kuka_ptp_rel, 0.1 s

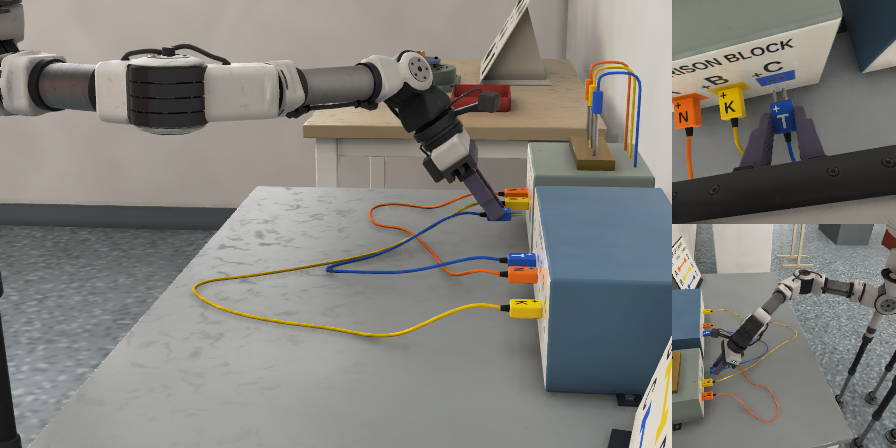R joints 31 91 -93 83 -118 66 57, 946 107 58, 58 1 -81, 3 -100 1, 24. Torso joints 573. Camera 974 -1332 452, -17 95 -28, 99 17 -2

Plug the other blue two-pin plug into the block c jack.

PTP_REL {A1 -0.35, A2 -0.04, A3 0.04, A4 -0.74, A5 0.14, A6 -0.14, A7 -0.40}
GRIP(0.0)
